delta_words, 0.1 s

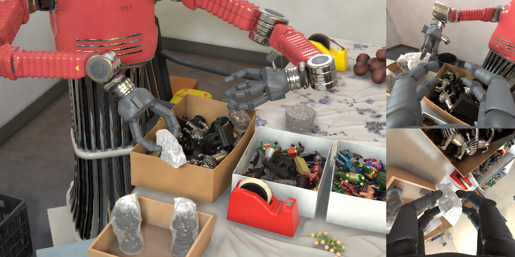R -56 839 1365, 64 72 -26, 73 -47 50, 23, tips 19 -22 145, 18 17 145, -18 25 146, -18 -27 146. L 110 760 1476, -96 27 3, 1 -6 100, 51, tips 19 34 146, 18 -33 147, -18 -33 147, -18 34 147. Camera 1042, 1 51 86, 100 -2 0

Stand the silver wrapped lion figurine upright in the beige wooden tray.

R right 1 down 9 near 19 tipaway 2 cw 8 tipleft 2 close 15t498528487i502460475m502454473r502546475 L right 0 open 1t500500500i500499500m500499500r500500500
